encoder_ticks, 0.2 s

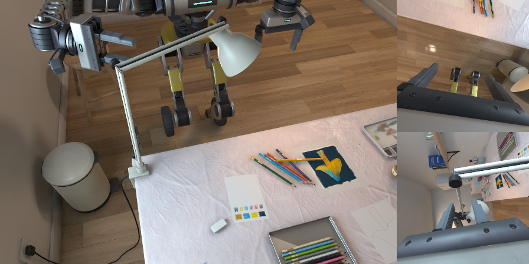R joints 129 55 -123 59 10 63 6, 583 -294 520, 48 88 -4, 9 -10 -99, 40. L joints 131 19 -114 66 -51 98 -138, 493 124 392, 0 0 -100, 0 -100 0, 110. Torso joints 241. Camera 1116 -276 893, -59 15 -79, 25 97 0
3516,2672,644,2723,2160,2759,2120,40,3543,2263,746,2803,1466,3167,476,110,241

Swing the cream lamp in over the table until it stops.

3510,2677,647,2733,2186,2732,2173,40,3544,2263,746,2803,1466,3167,476,110,241
